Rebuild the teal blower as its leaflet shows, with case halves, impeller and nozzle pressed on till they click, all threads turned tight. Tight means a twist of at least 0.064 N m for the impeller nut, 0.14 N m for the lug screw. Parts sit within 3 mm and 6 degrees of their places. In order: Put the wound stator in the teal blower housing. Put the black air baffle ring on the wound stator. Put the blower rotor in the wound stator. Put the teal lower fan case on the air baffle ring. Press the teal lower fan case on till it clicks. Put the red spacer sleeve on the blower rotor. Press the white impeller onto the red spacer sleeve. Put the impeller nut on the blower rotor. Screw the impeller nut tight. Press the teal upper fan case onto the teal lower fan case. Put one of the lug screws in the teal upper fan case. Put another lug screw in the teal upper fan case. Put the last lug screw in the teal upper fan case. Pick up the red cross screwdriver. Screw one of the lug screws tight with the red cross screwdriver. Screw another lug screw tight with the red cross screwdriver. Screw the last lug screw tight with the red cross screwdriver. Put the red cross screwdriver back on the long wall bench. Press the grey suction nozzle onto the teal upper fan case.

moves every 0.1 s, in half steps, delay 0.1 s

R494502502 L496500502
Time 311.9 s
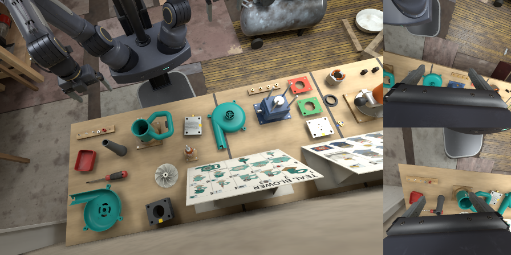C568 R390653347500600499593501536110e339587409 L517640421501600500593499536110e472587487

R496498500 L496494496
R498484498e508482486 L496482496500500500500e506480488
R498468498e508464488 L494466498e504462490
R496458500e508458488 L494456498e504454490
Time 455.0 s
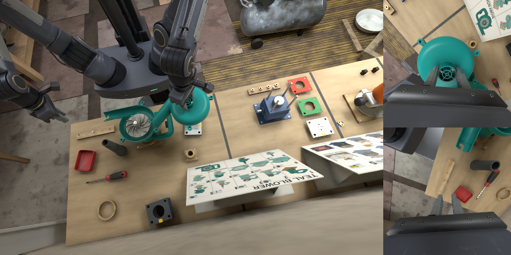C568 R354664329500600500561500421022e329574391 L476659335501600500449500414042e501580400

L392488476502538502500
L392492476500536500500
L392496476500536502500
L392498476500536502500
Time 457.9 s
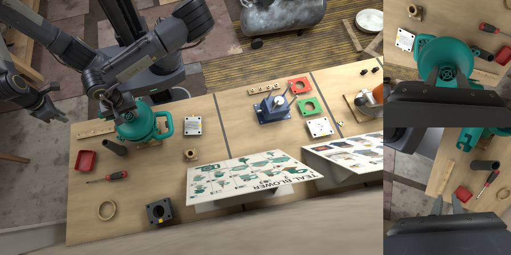C568 R354664329500600500561500421022e329574391 L422666326500600499406500465042e488594357

L496520496
L498512496
hold
hold
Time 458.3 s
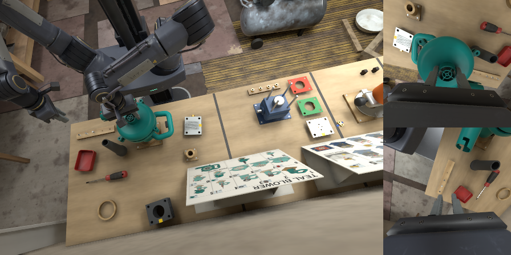C568 R354664329500600500561500421022e329574391 L422669326500600499406500465042e488596356

hold
L496504496
L496506496
L496510498
L496510498
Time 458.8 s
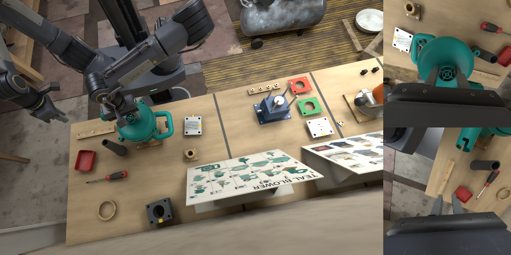C568 R354664329500600500561500421022e329574391 L422670326500600499406500465042e488596356

L498508496
hold
hold
L496504496500496500500
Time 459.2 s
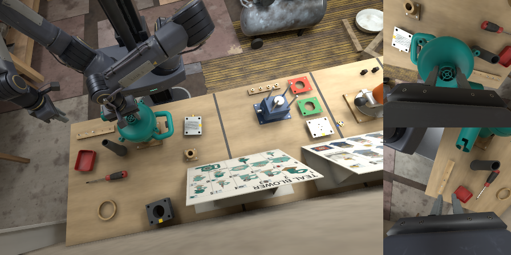C568 R354664329500600500561500421022e329574391 L422670326500600500406500465042e488596355

L496504496500492500500
hold
hold
L498504496500504500500
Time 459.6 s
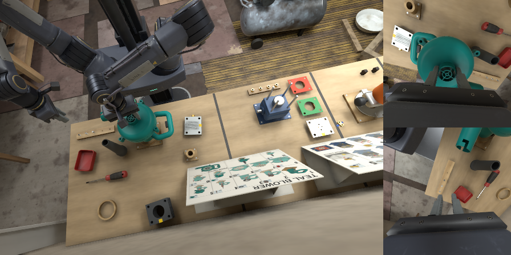C568 R354664329500600500561500421022e329574391 L422670326500600499407500463041e488596355

L498504496500512500500
L496504496500512500500
hold
L496504498
hold
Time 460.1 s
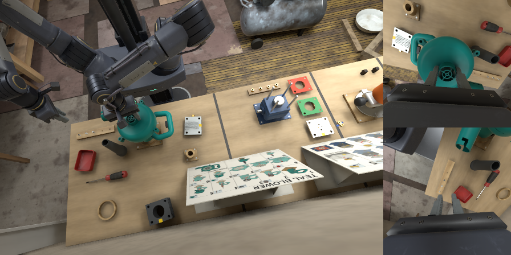C568 R354664329500600500561500421022e329574391 L422670326500600499406500466041e488596355

L496504498500506500500
L496504498500502500500
L496504498500498500500
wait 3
L498504498500498500500
hold
